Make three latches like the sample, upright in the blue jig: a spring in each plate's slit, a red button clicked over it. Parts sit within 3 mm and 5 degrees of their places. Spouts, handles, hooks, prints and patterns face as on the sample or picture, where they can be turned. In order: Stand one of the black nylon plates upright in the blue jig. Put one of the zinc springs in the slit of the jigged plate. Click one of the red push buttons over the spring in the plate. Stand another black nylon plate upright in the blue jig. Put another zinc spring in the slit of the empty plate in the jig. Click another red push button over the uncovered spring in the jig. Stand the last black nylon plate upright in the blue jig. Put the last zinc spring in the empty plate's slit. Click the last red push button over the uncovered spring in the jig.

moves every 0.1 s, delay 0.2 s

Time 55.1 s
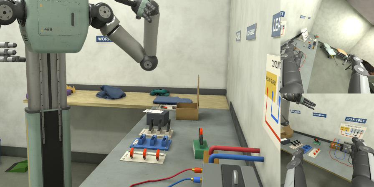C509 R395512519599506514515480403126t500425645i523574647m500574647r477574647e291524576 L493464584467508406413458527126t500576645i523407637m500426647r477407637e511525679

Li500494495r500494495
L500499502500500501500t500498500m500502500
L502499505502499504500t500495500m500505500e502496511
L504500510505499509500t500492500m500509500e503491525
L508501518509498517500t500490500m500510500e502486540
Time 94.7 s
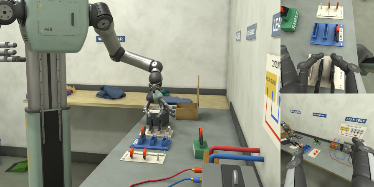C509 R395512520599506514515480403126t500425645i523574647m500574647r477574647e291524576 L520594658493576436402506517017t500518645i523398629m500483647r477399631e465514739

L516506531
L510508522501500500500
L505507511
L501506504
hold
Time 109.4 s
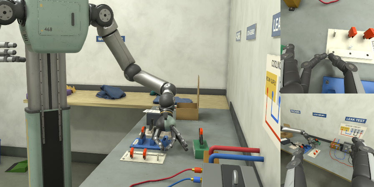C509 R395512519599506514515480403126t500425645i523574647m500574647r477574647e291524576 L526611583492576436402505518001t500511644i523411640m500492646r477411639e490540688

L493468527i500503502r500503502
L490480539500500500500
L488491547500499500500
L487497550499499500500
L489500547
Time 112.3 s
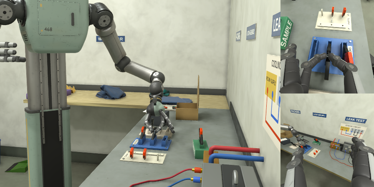C509 R395512519599506514515480403126t500425645i523574647m500574647r477574647e291524576 L517604622494577436402506517001t500511644i523414641m500492646r477413641e474530721

hold
hold
hold
Lt500498499m500503499
Lt500501500m500501500
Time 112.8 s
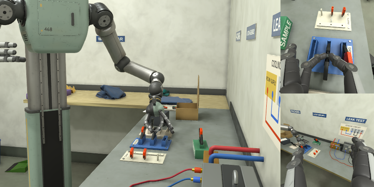C509 R395512519599506514515480403126t500425645i523574647m500574647r477574647e291524576 L516605622494577436402506517001t500511644i523414641m500492646r477413641e474530721

Lm500499500
Lt500501500
Lt500501500m500499500
Lt500501500m500499500
Lt500505500m500495500
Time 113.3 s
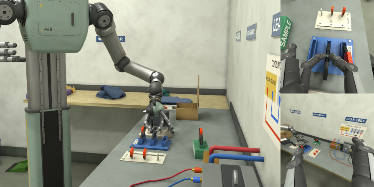C509 R395512519599506514515480403126t500425645i523574647m500574647r477574647e291524576 L516605622494577436402506517004t500513644i523414641m500491646r477413641e474530721

Lt500504500
Li500494496m500495500r500494496
Li500490493r500490493
Li500490493m500498500r500490493
Li500490492r500491493
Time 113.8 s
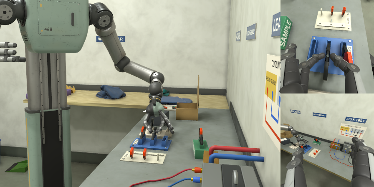C509 R395512519599506514515480403126t500425645i523574647m500574647r477574647e291524576 L516605622494577436402506517013t500517644i523412640m500486647r477411640e474530721

Li500492493m500499500r500492494
Lr500494495
Li500496497
hold
Lr500499499
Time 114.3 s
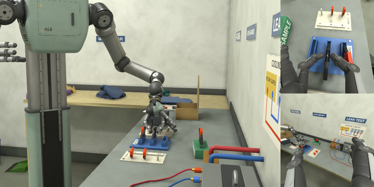C509 R395512519599506514515480403126t500425645i523574647m500574647r477574647e291524576 L516605622494577436402506517015t500517644i523398630m500484647r477399630e474530721

L500496501t500501500m500499500
L500490501
L498485493
L494483478r500498498
L490486463
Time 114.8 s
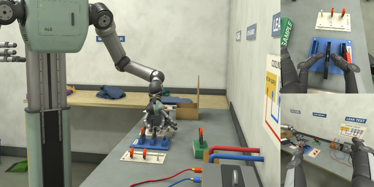C509 R395512520599506514515480403126t500425645i523574647m500574647r477574647e291524576 L516601621494577436402506517016t500518644i523398629m500484647r477399631e474530722

L488493453500500501500
L488498449
L488499448
L487499448500501500500
L487499449
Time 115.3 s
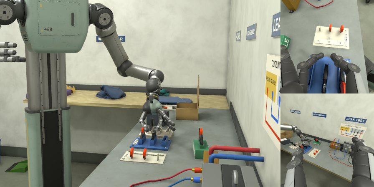C509 R395512519599506514515480403126t500425645i523574647m500574647r477574647e291524576 L511598595493577436402505517017t500518644i523398629m500483647r477399631e479538706

L488501450
L490504454500500501500
L491509463
L494513477
L497513490
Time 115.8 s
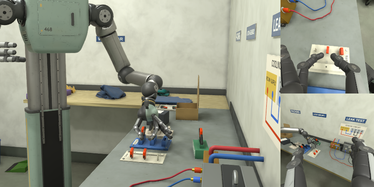C509 R395512519599506514515480403126t500425645i523574647m500574647r477574647e291524576 L505600570491577437402504518017t500518644i523398629m500483647r477399631e481545685

L499508497
L499504501
hold
hold
hold
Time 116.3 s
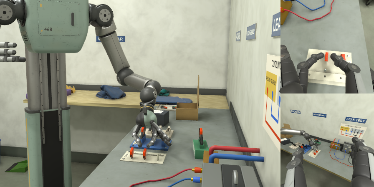C509 R395512520599506514515480403126t500425645i523574647m500574647r477574647e291524576 L504605567492577436402504518017t500518644i523398629m500483647r477399631e480546682

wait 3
L502504500
L503510500
L502514500
L501515500
L500511500499500500500
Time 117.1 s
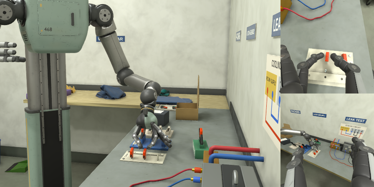C509 R395512519599506514515480403126t500425645i523574647m500574647r477574647e291524576 L505608566492577437402504518017t500518644i523398629m500483647r477399631e480546681

L500506501
L500502502
hold
hold
hold
